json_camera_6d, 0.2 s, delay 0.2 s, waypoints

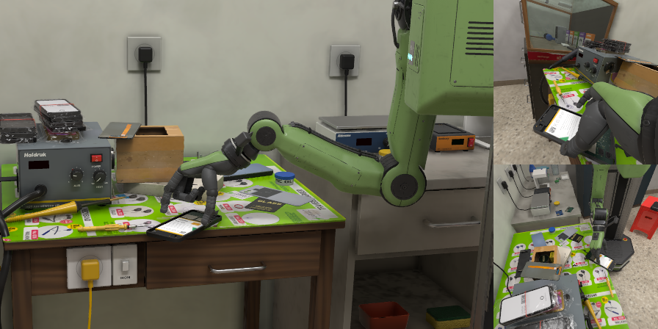R -120 93 1594, -29 95 -9, -89 -24 40, 52, tips 15 1 124, 15 92 125, 7 43 74, -10 40 66. Camera 527, 3 -97 -25
{"arm": {"position": [-0.120, 0.093, 1.594], "rotation": [-0.360, -0.193, -0.913, -0.886, -0.235, 0.399], "gripper": 0.052, "thumb": [0.015, 0.001, 0.124], "index": [0.015, 0.092, 0.125], "middle": [0.007, 0.043, 0.074], "ring": [-0.010, 0.040, 0.066]}}

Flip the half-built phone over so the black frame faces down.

{"arm": {"position": [-0.116, 0.095, 1.584], "rotation": [-0.183, -0.157, -0.971, -0.872, -0.430, 0.234], "gripper": 0.030, "thumb": [0.016, 0.015, 0.107], "index": [0.016, 0.079, 0.108], "middle": [0.007, 0.043, 0.073], "ring": [-0.010, 0.040, 0.066]}}
